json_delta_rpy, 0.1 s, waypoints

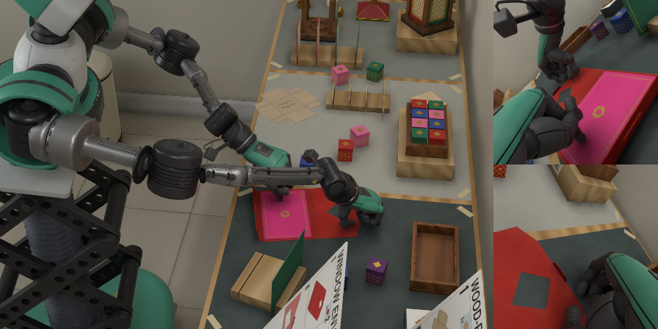R 703 -139 -4, -5 1 -100, 87 49 -4, 5, tips 18 32 106, 18 62 108, 6 43 74, -10 40 66, -21 39 60. L 530 -59 14, 23 -12 -97, -88 41 -26, 0, tips 36 -82 88, 17 -49 125, 6 -44 74, -10 -40 66, -22 -38 60. Base. Camera 507 -1488 1262, -3 78 -63, 100 2 -2

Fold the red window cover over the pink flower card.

{"right": {"position": {"x": -1.4, "y": -0.7, "z": -2.4}, "rotation": {"roll": 0.4, "pitch": 0.0, "yaw": 0.0}, "thumb": {"thumb_x": 0.2, "thumb_y": 0.7, "thumb_z": -0.3}, "index": {"index_x": 0.4, "index_y": 0.3, "index_z": -0.3}, "middle": {"middle_x": 0.2, "middle_y": 0.4, "middle_z": -0.2}, "ring": {"ring_x": -0.1, "ring_y": -0.3, "ring_z": -1.0}, "little": {"little_x": 0.2, "little_y": 0.0, "little_z": 0.1}}, "left": {"position": {"x": -1.2, "y": 1.6, "z": -13.4}, "rotation": {"roll": 0.8, "pitch": 1.1, "yaw": 0.1}, "thumb": {"thumb_x": -1.3, "thumb_y": -0.8, "thumb_z": -0.7}, "index": {"index_x": 0.6, "index_y": 4.0, "index_z": -1.3}, "middle": {"middle_x": -0.2, "middle_y": -0.1, "middle_z": 0.2}, "ring": {"ring_x": 0.0, "ring_y": 0.0, "ring_z": -0.1}, "little": {"little_x": -0.1, "little_y": 0.1, "little_z": 0.4}}, "base": {"forward": 0.2, "left": -0.6, "turn_left": 0.0}}
